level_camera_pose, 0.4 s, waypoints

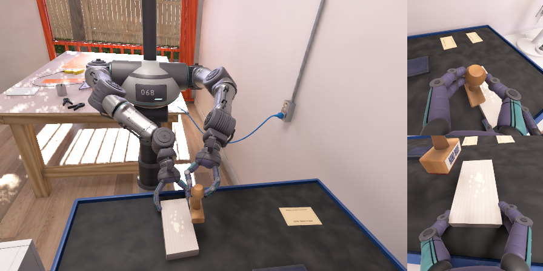R -31 422 398, 28 53 -80, -95 0 -33, 60, tips 0 -36 96, 8 35 97, -8 35 97. L 21 325 352, -24 47 -85, -96 0 27, 22, tips 0 17 96, 8 -17 97, -8 -16 97. Camera 1397, 5 49 87, 100 -10 0
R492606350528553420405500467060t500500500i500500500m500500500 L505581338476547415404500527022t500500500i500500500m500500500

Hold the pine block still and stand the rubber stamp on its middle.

R492606350528553420405500467045t500518499i500483499m500484499 L497584335475547415404500529007t500487496i500510497m500507498
